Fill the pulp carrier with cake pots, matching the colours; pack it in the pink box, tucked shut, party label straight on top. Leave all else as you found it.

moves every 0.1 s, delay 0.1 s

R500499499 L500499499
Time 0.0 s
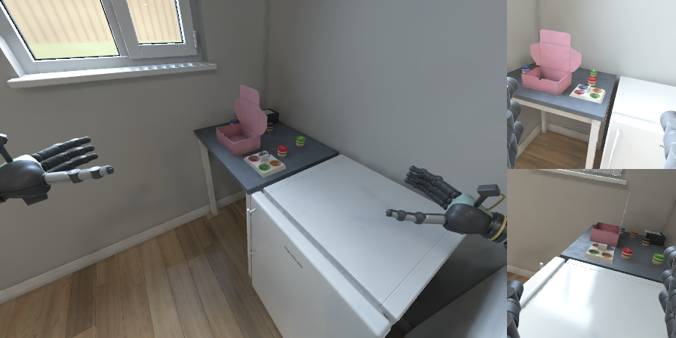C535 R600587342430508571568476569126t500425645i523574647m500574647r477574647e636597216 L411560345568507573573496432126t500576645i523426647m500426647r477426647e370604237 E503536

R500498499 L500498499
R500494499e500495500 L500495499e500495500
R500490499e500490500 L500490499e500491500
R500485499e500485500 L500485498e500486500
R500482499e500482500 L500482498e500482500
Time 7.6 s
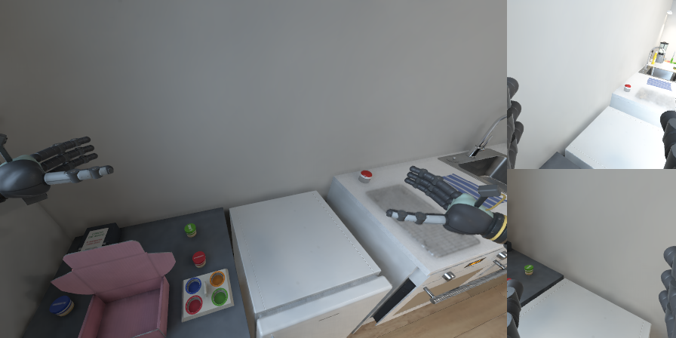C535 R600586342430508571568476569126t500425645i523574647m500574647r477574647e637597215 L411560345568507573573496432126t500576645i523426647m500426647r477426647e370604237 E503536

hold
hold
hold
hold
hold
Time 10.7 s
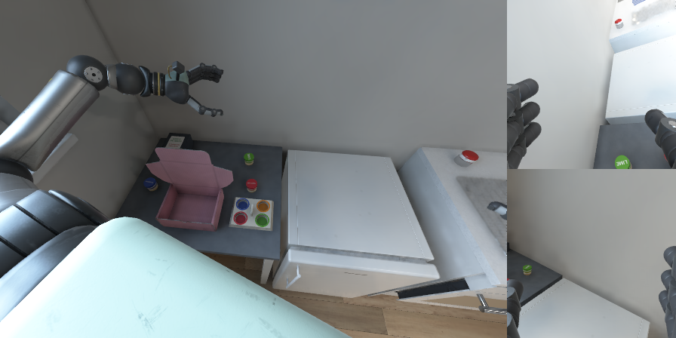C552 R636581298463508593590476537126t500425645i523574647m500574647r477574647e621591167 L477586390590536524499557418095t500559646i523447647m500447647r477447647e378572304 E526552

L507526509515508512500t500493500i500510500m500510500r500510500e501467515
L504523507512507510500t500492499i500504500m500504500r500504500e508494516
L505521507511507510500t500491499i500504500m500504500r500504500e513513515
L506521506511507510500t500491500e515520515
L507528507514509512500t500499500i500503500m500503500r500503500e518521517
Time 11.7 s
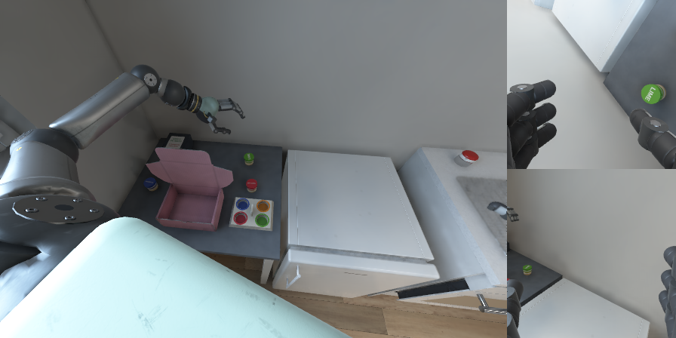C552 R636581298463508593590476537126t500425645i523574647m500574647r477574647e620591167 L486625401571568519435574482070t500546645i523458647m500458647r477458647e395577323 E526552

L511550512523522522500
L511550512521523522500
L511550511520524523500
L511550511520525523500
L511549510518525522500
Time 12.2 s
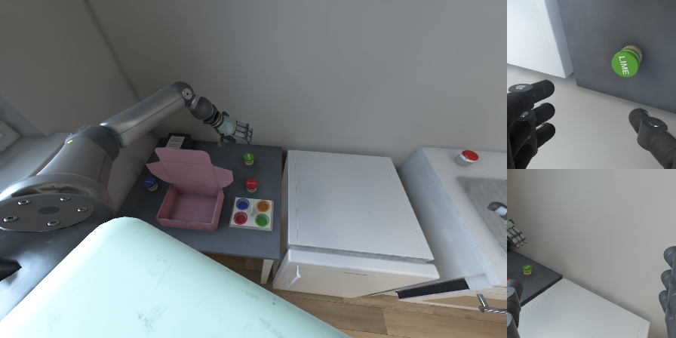C552 R636581297463508593590476537126t500425645i523574647m500574647r477574647e620591167 L491652408549584523417538541070t500545645i523458647m500458647r477458647e411583333 E526552

L510548509517525521500
L508541508514522519500
L506531505511517515500
L503519503507511510500
L500508500
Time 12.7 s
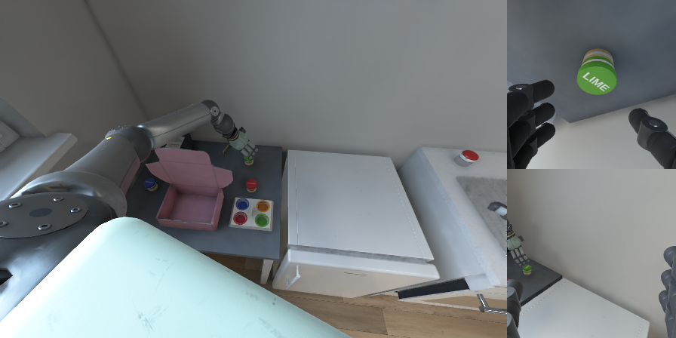C552 R636581297463508593590476537126t500425645i523574647m500574647r477574647e620591166 L495672413532591528432501573070t500545645i523458647m500458647r477458647e425586337 E526552

L499501499501501501500
hold
hold
hold
L500499499
hold
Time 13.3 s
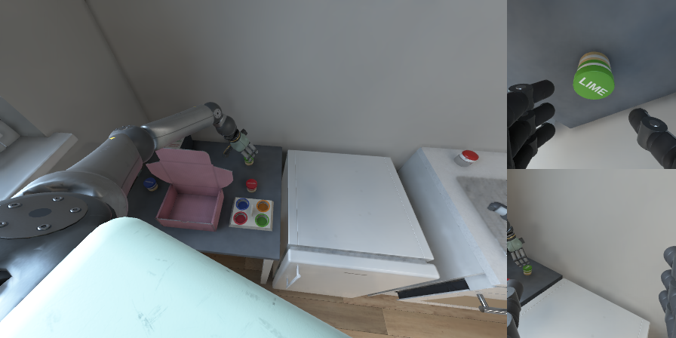C552 R636581297463508593590476537126t500425645i523574647m500574647r477574647e620591167 L495673413531591529433500574070t500545645i523458647m500458647r477458647e426587337 E526552

L499499498
hold
hold
hold
L501509503t500499500
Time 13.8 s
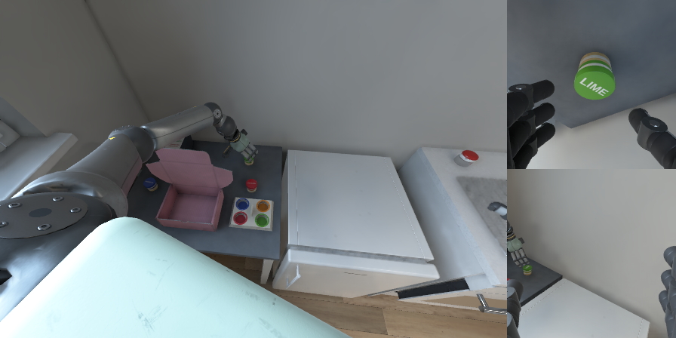C552 R636581297463508593590476537126t500425645i523574647m500574647r477574647e620591167 L495673412531591529433500574070t500545645i523458647m500458647r477458647e425587337 E526552

L503520505t500495500i500502500m500502500r500502500
L504526505t500499500i500501500m500501500r500501500
L504526505t500497500i500502500m500502500r500502500
L503523504t500500499i500501500m500501500r500501500
L503519502t500500499
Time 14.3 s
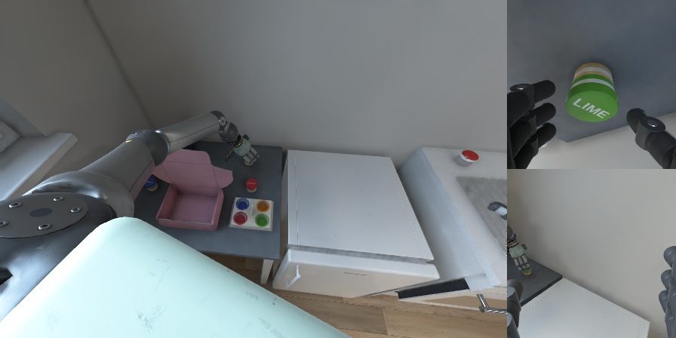C552 R636581297463508593590476537126t500425645i523574647m500574647r477574647e620591166 L497685416531591528433500574066t500542645i523459647m500459647r477459647e435591337 E526552

L501511500t500501500
hold
Lt500500501
hold
hold
hold
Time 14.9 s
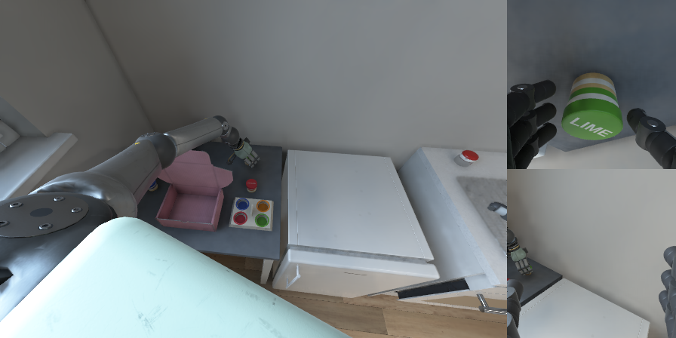C552 R636581297463508593590476537126t500425645i523574647m500574647r477574647e620591167 L498688416531591529433500574065t500542645i523459647m500459647r477459647e438592337 E526552

Lt500497500i500503500m500503500r500503500
Lt500493500i500507500m500507500r500507500
Lt500490500i500510500m500510500r500510500
Lt500488500i500512500m500512500r500512500
Lt500498500i500501500m500501500r500501500
Lt500494499i500503499m500503499r500503499
Lt500493498i500503499m500503499r500503499
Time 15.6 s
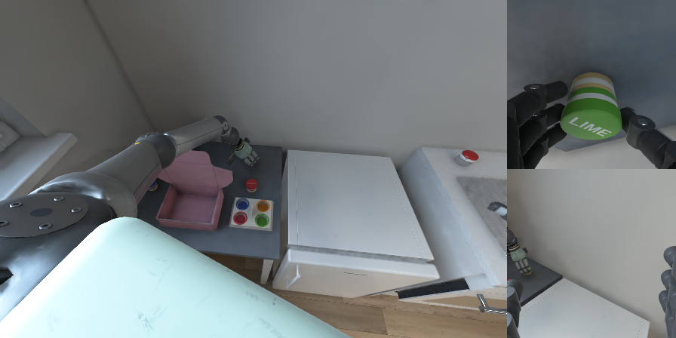C552 R636581297463508593590476537126t500425645i523574647m500574647r477574647e620591167 L498688416531591529433500574048t500534645i523468647m500468647r477468647e438592337 E526552

Lt500492498i500505499m500505499r500505499
hold
Lm500506499
Li500502500m500507499r500502500
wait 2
L498485497i500502500m500507499
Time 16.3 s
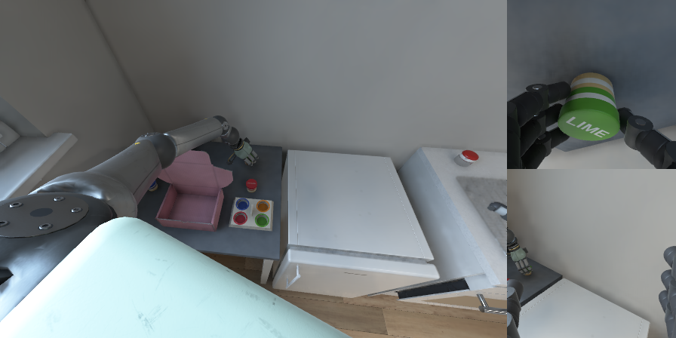C552 R636581297463508593590476537126t500425645i523574647m500574647r477574647e620591167 L498688416531591529433500574044t500530644i523473646m500468647r477474646e438592337 E526552

L496471494
L498458488500502499500
L502452481500503499500
L506449477500504500500
L510451474500505500500
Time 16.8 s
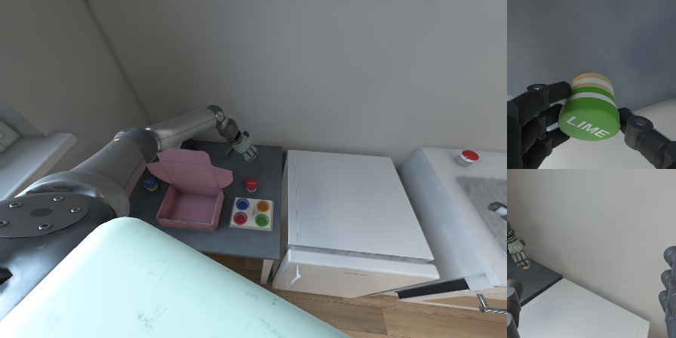C552 R636581297463508593589476537126t500425645i523574647m500574647r477574647e620591166 L498670410532590528435500576044t500530644i523473646m500469647r477474646e423586337 E526552

L512455469499506500500
L511460463499507500500e486485501
L509467456499508500500
L506475450499508500500
L505484446499508500500
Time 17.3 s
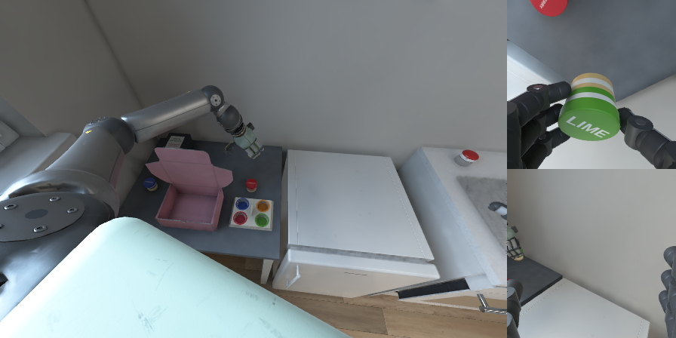C552 R636580297463508593590476537126t500425645i523574647m500574647r477574647e620591167 L503649390535591524444500583044t500530644i523473646m500469647r477474646e413579335 E526552

L505490445500508500500
L506496445500508500500
L507501445499509500500
L508509446499509500500
L509515449500509500500
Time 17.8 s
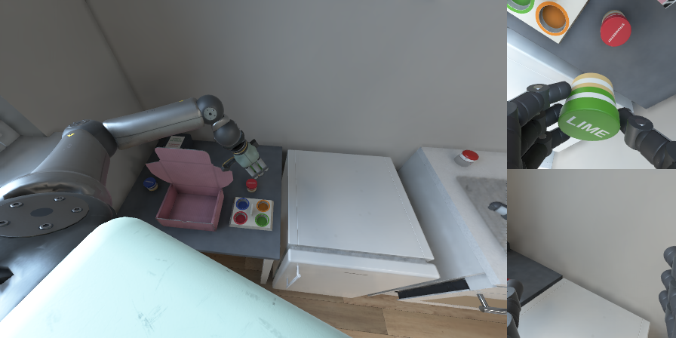C552 R636580298463508593590476537126t500425645i523574647m500574647r477574647e620591167 L507646361538591518458499591044t500530644i523473646m500469647r477474646e407580332 E526552

L509526454500510499500
L507535459499511499500
L505541466499512500500
L504542472500511500500
L503535478500509500500
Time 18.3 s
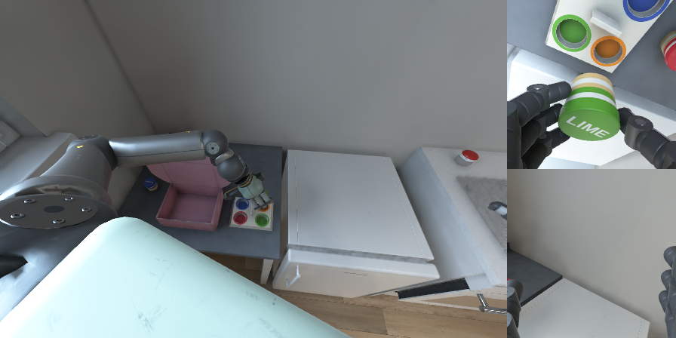C552 R636580298463508593590476537126t500425645i523574647m500574647r477574647e620591167 L511663339541591510476500597044t500530644i523473646m500469647r477474646e407590327 E526552

L503525483500507500500e502509496
L501513491500504500500
hold
hold
hold
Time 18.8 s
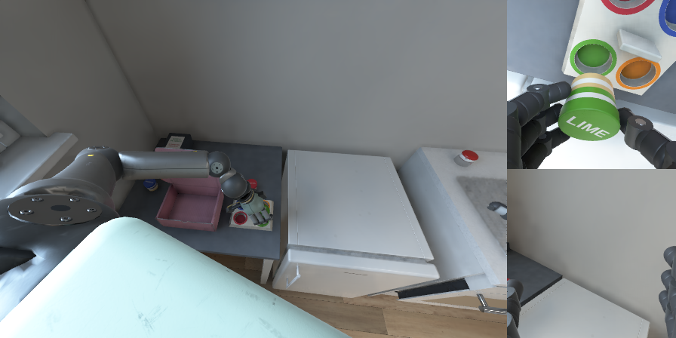C552 R636581298463508593590476537126t500425645i523574647m500574647r477574647e620591167 L512673333541591506485500599044t500530644i523473646m500469647r477474646e408592326 E526552

hold
hold
hold
L499499500
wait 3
L496506498t500495500i500503499
L495513497
L495519497
L498521498
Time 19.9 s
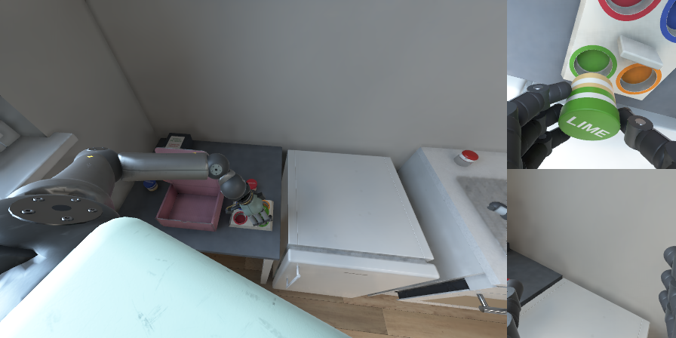C552 R636581298463508593590476537126t500425645i523574647m500574647r477574647e620591167 L511677333541591506484500599044t500530645i523473646m500469647r477474646e407594324 E526552

L499519499
L499515499
L498512500
L498510500
L499506499
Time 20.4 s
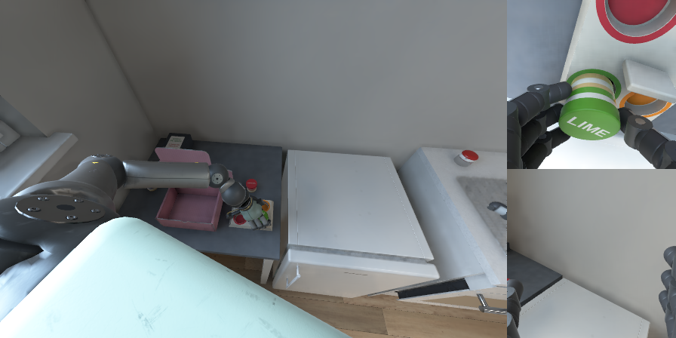C552 R636581298463508593590476537126t500425645i523574647m500574647r477574647e620591167 L511686333541591506485500599044t500531645i523473646m500469647r477474646e408597322 E526552

hold
hold
hold
Lt500497500i500501500m500503500
L499498500t500501500i500501500m500501500
Li500499500m500499500r500499500
